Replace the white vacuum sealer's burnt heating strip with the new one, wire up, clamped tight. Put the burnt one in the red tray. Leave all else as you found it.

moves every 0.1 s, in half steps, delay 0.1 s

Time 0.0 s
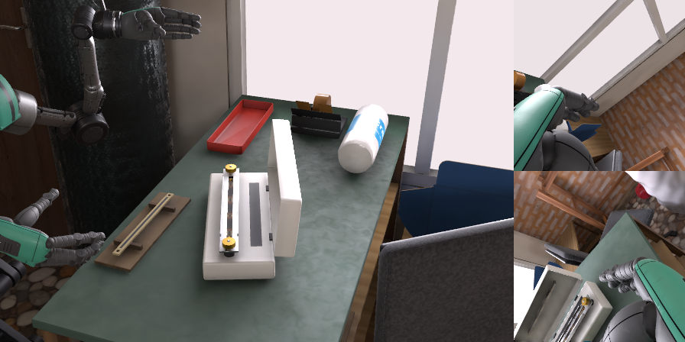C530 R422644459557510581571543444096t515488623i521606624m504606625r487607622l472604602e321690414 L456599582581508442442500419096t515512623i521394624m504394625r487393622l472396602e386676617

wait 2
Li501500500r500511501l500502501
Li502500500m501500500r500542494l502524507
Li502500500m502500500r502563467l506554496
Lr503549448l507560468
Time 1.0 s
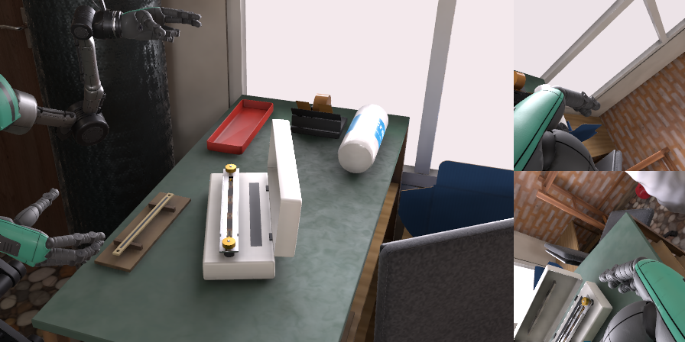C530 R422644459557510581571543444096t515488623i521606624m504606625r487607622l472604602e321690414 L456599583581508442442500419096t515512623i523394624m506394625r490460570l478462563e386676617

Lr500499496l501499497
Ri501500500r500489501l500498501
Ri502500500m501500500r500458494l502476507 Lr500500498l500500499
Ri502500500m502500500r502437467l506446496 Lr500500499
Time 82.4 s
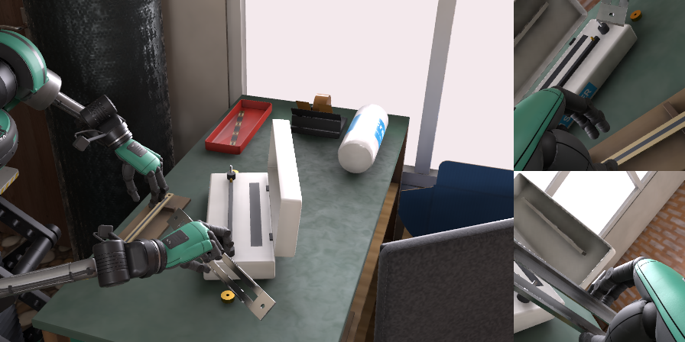C530 R479676473551579535565438545034t516521624i524570625m506570625r490543556l478542551e359658428 L435688542500600500407500536031t515476625i524431626m506430626r490460566l478461560e395682624

hold
hold
L499518498500498500500
L496538495500496500500
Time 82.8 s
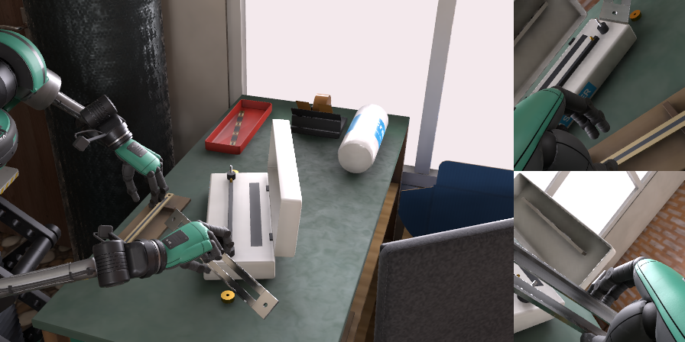C530 R479676473551579535565438545034t514521624i524570625m506570626r490543556l478542551e359658428 L435688542500600500407500536031t515476625i524431626m506430626r490460566l478461560e395682624

L495554493500494500500
L496556495
L497548497500498500500
L497536499
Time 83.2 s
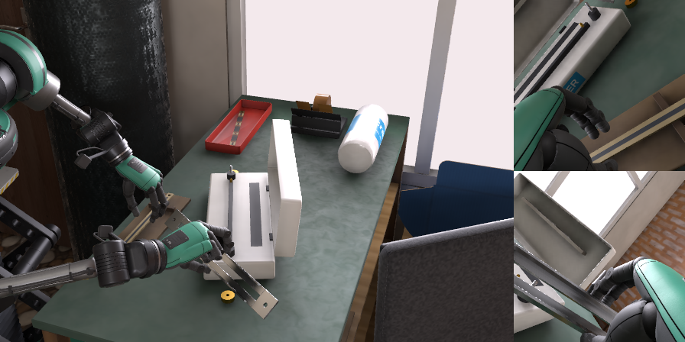C530 R479676473550579535565438545034t514521624i524570625m506570626r490543556l478542551e359658428 L434699541500600500406500534031t515476625i524431626m506430626r490460566l478461560e391685625

L498524501
L498518501
hold
hold
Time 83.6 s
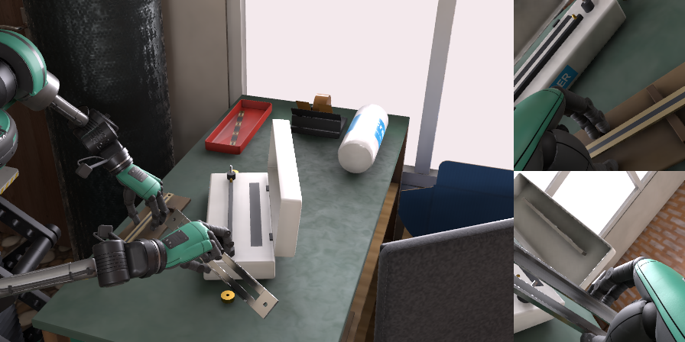C530 R479676473551579535565438545034t514521624i524570625m506570626r490543556l478542551e359658428 L434703541500600500406500533031t514477625i524431626m506430625r490460566l478461560e388686626

L500506500t501500500
Li500499500
hold
L498496501i500498500
L498488501t501496500i500503500m500503500
L500488500t500494500i500506500m500505500
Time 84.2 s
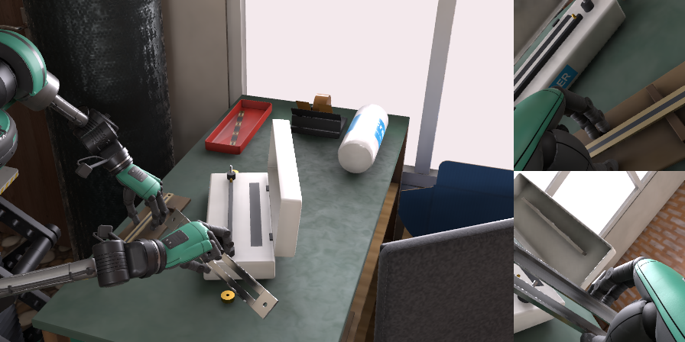C530 R479676473550579535565438545034t514521624i524570625m506570626r490543556l478542551e359658428 L434703541500600500406500533031t515476625i524430626m506430625r490460566l478461560e388686626

L500492500m500505500
Lt500495500i500506500m500505500
Lt500495500i500506500m500505500
Lt500495500i500506500m500505500
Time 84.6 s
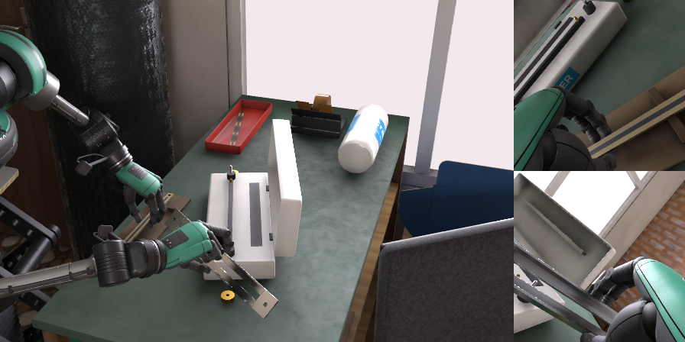C530 R479676473551579535565438545034t514521624i524570625m506570626r490543556l478542551e359658428 L434702541500600500406500533017t515470625i524438626m506437625r490460566l478461560e389686626

Lt500495500i500507500m500505500
Lt500496499i500503499m500502499
Lt501487495i499506497m500505497r500500498l500499498
Lt502479492i498509496m499508496r500500497l501500497
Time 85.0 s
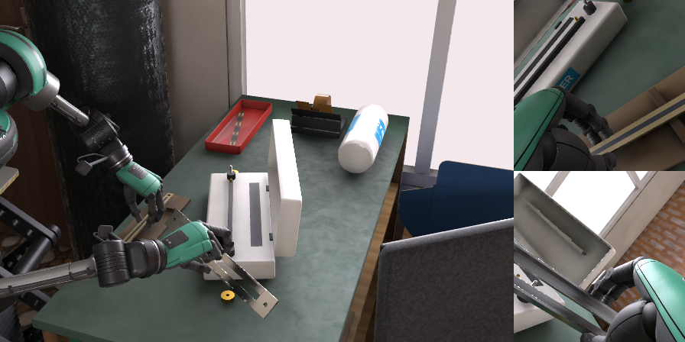C530 R479676473551579535565438545034t514521624i524570625m506570626r490543556l478542551e359658428 L434702541500600500406500533013t515468625i524441626m506440626r490460566l478461560e389686626

Lt502477492i498511496m499509496r500500497l501499497
L500496500m499510495r500500497l501499497
L500490500r500500497
L500482500t503479492r500500497l500500498
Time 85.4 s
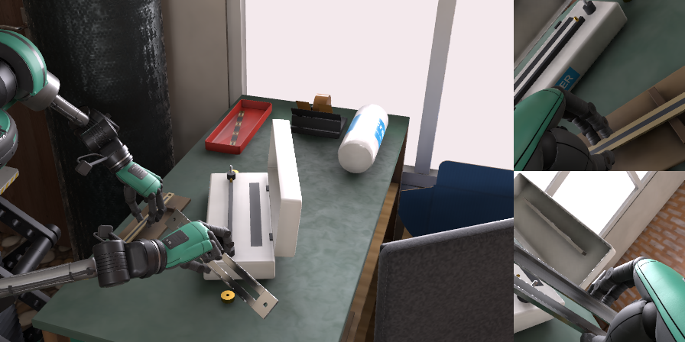C530 R479676473551579535565438545034t514521624i524570625m506570626r490543556l478542551e359658428 L434701541500600500406500533010t515466624i525441626m506440625r490460562l479460556e389686626

L498476501i497512496m500510496r500500497l500500498
L500470500
L500468500r500499498l500499498
L500478500
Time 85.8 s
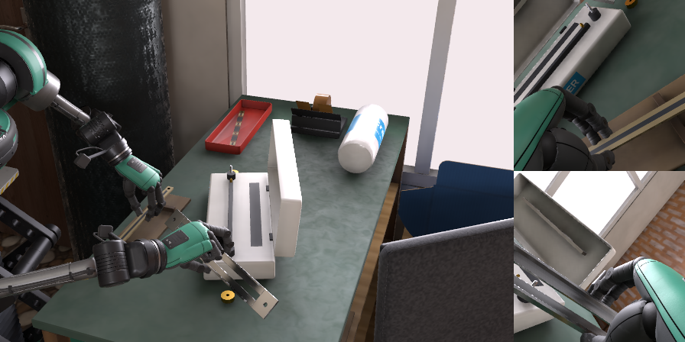C530 R479676473551579535565438545034t514521624i524570625m506570626r490543556l478542551e359658428 L434696541500600500406500533010t515466624i524441626m506440625r490460558l479459553e391685624

hold
Rt505536487m500484494 Li498512495r499499498l500499498
hold
R500494500 L500496500
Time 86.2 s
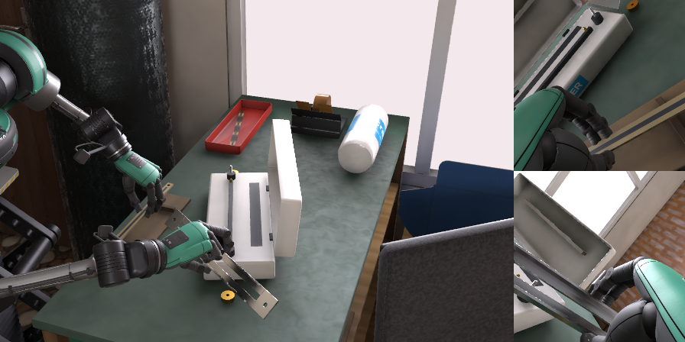C530 R479676473551579535565438545034t515521624i524570625m506570626r490543556l478542551e359658428 L434695541500600500406500533010t515466624i524441626m506440625r490459557l478458551e392685624

R500482500 L506478500499500498500r500498499
R498468501e501482493 L518458501497498493500e520484496
R497462499e501478491 L548454502494498485500
R498464501e501482493 L577460503492494480500
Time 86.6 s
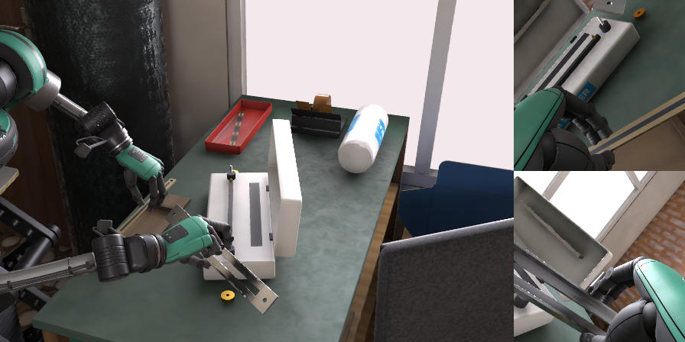C530 R479672473551579535565438545034t515521624i524570625m507570626r490543556l478542551e359656428 L437689541503600499406503533010t515466624i524441625m506440625r490457555l478458551e394683623

R498476501e501490497 L598466503495486483500
Re502496499 L608466501497478493500
L611464498500472500500
L609468497502470504500
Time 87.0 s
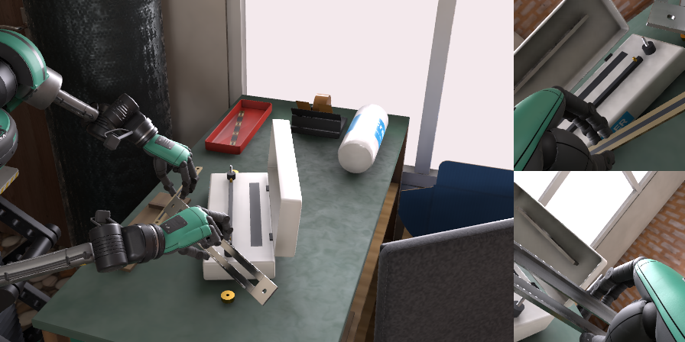C530 R479669473551579535565438545034t515521624i524570625m507570626r490543556l478542551e359654427 L458682542512599497403512522010t515466624i524441625m506440625r490457555l478458551e399679620

L604478496501472508500
L596494497501474513500
L579508498502482514500
L559514497501488513500
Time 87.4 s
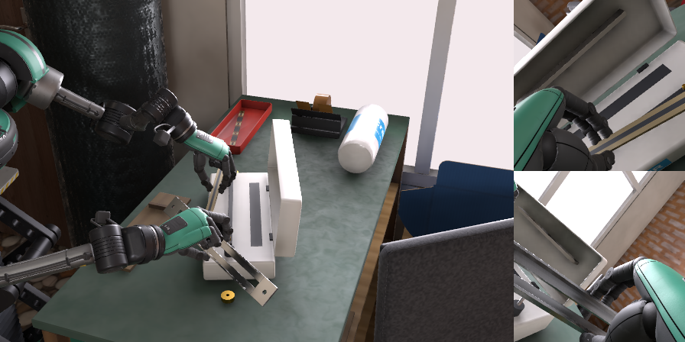C530 R479669472551579535565438545034t515521624i524570625m507570626r490543556l478542551e359654427 L480679541503600500400503502010t515466624i524441625m506440625r490457555l478458551e410670605

L534510499499494507500
L511504500499496503500
hold
hold
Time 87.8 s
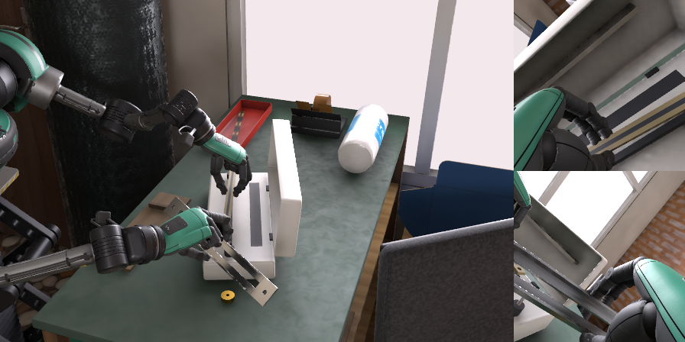C530 R479669472551579535565438545034t515521624i524570625m507570626r490543556l478542551e359654427 L484681541499600500400499499010t515466624i524441625m506440625r490457555l478458551e411668602

hold
hold
L500516500501498497500
L500530500501494497500
L498538501501494497500
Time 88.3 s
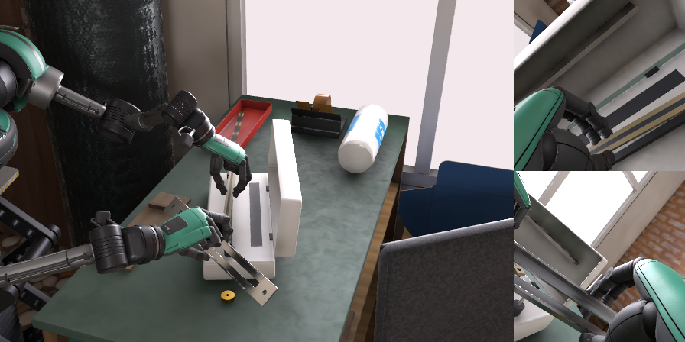C530 R479669472551579535565438545034t515521624i524570625m507570626r490543556l478542551e359654427 L484682541500600500400500498010t515466624i524441625m506440625r490457555l478458551e411668602

L497530499500494496500
L498520501
hold
hold
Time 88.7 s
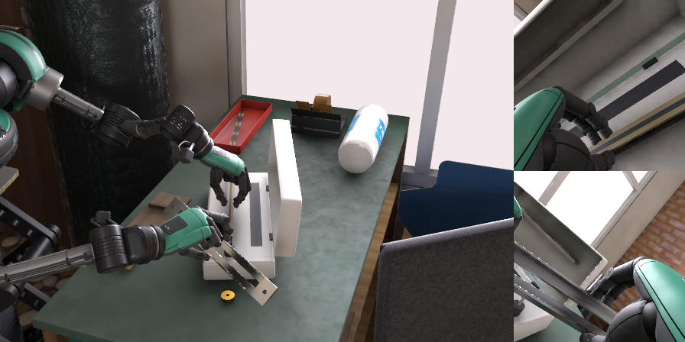C530 R479669473551579535565438545034t515521624i524570625m507570626r490543556l478542551e359654427 L484689541502600501400502495010t515466624i524441625m506440625r490457555l478458551e409671603

hold
L498500501501498502500
L497502499
L497502499501500502500
L500504500
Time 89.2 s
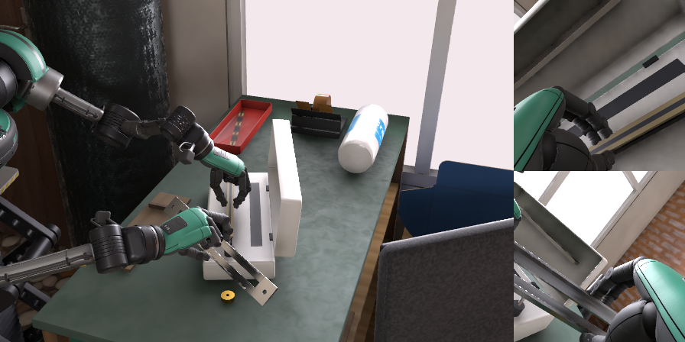C530 R479669473551579535565438545034t515521624i524570625m507570626r490543556l478542551e359654427 L484689541502600501400502494010t515466624i524441625m506440625r490457555l478458551e409671602

L500504500
L500504500
L498504501
L498504501
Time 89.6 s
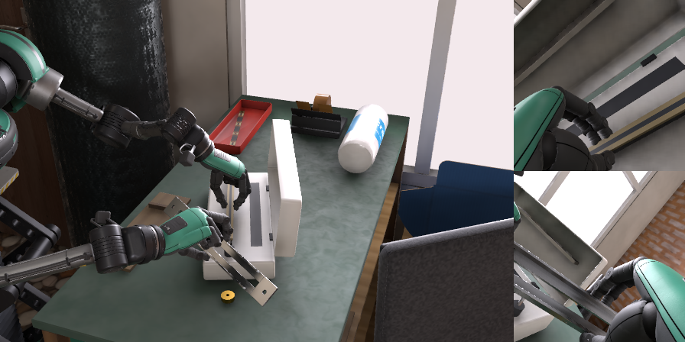C530 R479669473551579535565438545034t515521624i524570625m507570626r490543556l478542551e359654427 L484690540501600501400501494010t515466624i524441625m506440625r490457555l478458551e409671602

Lt504479492m499510495
L498500501
hold
hold
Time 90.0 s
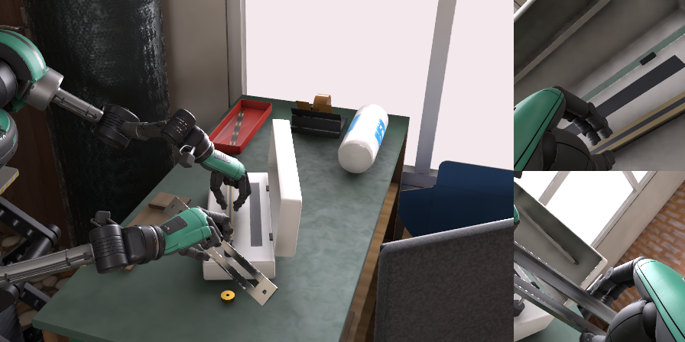C530 R479669473551579535565438545034t515521624i524570625m507570626r490543556l478542551e359654427 L484691541501600501400501494010t515466624i524441625m506440625r490457555l478458551e409672602

L498500501
L500504500
L500506500
L498506501
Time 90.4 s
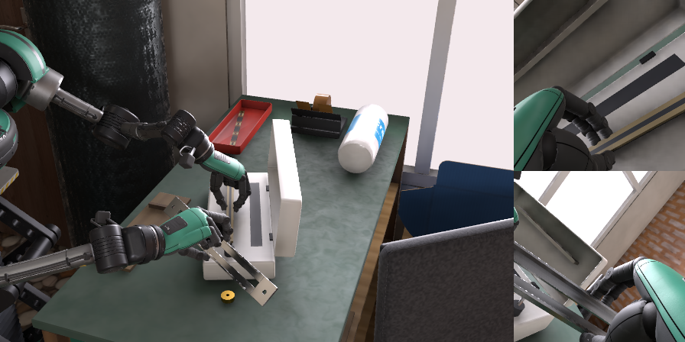C530 R479669473551579535565438545034t515521624i524570625m507570626r490543556l478542551e359654427 L484691541501600501400501494010t515466624i524441625m506440625r490457555l478458551e409672602

L498502501
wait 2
Lt502489497i498506498m500505498
Lt500499500i500500501m500501500
Lt500501500i500499500m500499500
Lt500501500i500499500m500498500
Lt500502499i500498499
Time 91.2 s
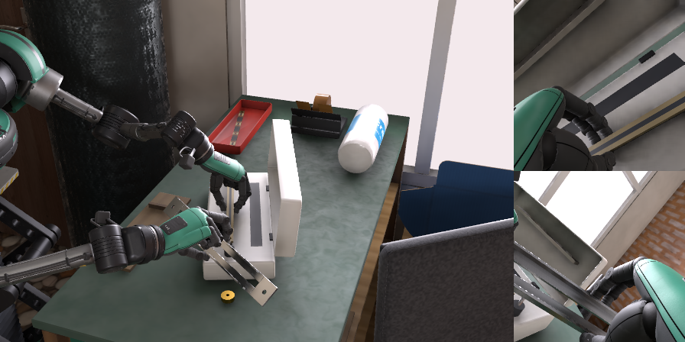C530 R479669473551579535565438545034t515521624i524570625m507570626r490543556l478542551e359654427 L484692541501600501400501494014t515468625i524439626m506438625r490457555l478458551e408672602

Lt500502500i500497500m500498500
Lt500508500i500491500m500492500r500502504l500502503
Lt500507500i500492500m500493500r500501503
Lr500502506l501502506
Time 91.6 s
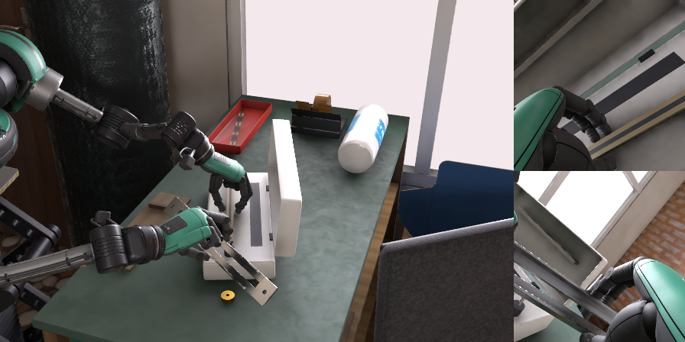C530 R479669473551579535565438545034t515521624i524570625m507570626r490543556l478542551e359654427 L484692541501600501400501494025t515473624i524433626m506433625r490458558l478459552e408672602

Ll501500504
Ll501500502
Lr500500502l500500502
Lr500500502
L500496500r500500502l500500502
R499498513498504505500 L500490500r500500502
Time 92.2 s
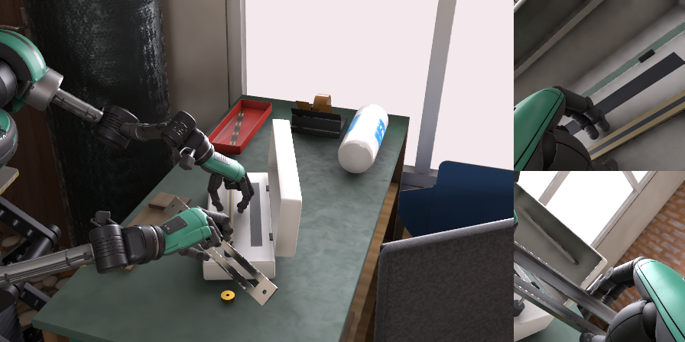C530 R479669472551579535565438545034t515521624i524570625m507570626r490543556l478542551e359654427 L484692541501600501400501494031t515476624i524430626m506431625r490459563l478460558e408672602

R498498533493514516500 L498482501r500500502e508490503
R496496549491522525500 L498472501l501501501
R494494554490524528500 L499462503
R496496554492526529500 L498454501t500505500i500495500m500494500
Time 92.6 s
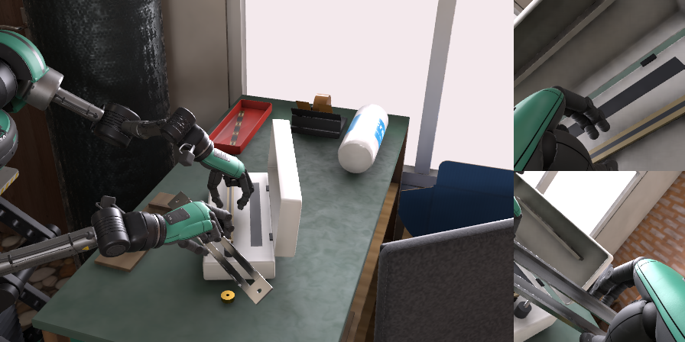C530 R479669479543586527576449540034t515521624i524570625m507570626r490543556l478542551e363647426 L484688541501600501400501494031t515476624i524430626m506431625r490460566l479461560e410670602

R498498553492528529500 L499448503
R499498555491528530500 L499444518500498500500
R499496555490528528500 L499440546
R498496559490526528500 L496450575498496501500
